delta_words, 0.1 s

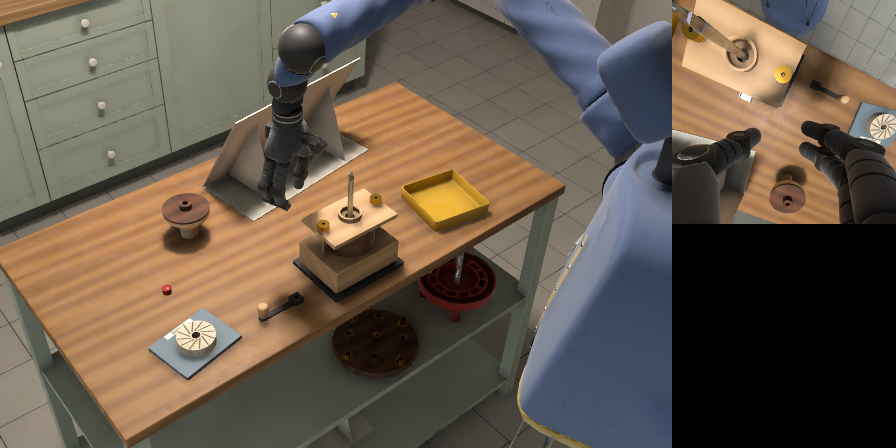R -87 1053 1353, -2 100 2, -50 0 -86, 51, tips 0 -42 177, 15 32 178, -15 32 178. Camera 2122, 1 64 76, 100 -1 0

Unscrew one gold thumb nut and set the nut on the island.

R right 53 down 1 near 22 tipnear 1 cw 4 tipright 1 close 14t500512500i500495500m500495500
